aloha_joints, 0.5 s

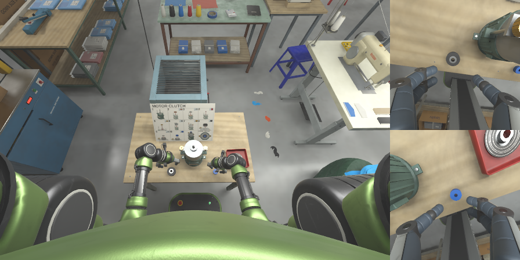R joints -4 -18 88 43 -61 92, 327 -136 834, 0 0 -100, -29 -96 0, 43, tips 0 -31 146, 12 30 147, -12 30 147. L joints 1 -19 103 41 -83 89, 334 152 918, 0 0 -100, 7 -100 0, 65, tips 0 42 146, 12 -41 146, -12 -41 146. Torso joints 838. Base. Head 0 63. Camera 95 0 1824, 45 0 -89, 0 -100 0
[0.012, -0.336, 1.804, 0.707, -1.456, 1.548, 0.52, 0.000, 0.042, 0.146, 0.012, -0.041, 0.146, -0.012, -0.041, 0.146, -0.078, -0.319, 1.534, 0.752, -1.061, 1.611, 0.34, 0.000, -0.031, 0.146, 0.012, 0.030, 0.147, -0.012, 0.030, 0.147, 0.838, 0.000, 0.000, 0.000, 0.000, 1.098]

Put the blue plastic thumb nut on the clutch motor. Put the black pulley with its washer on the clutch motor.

[0.000, -0.332, 1.527, 0.766, -1.002, 1.650, 0.52, 0.000, 0.042, 0.146, 0.012, -0.041, 0.146, -0.012, -0.041, 0.146, -0.073, -0.281, 1.427, 0.781, -1.040, 1.522, 0.34, 0.000, -0.030, 0.146, 0.012, 0.029, 0.147, -0.012, 0.030, 0.147, 0.839, 0.000, 0.000, 0.000, 0.000, 1.098]
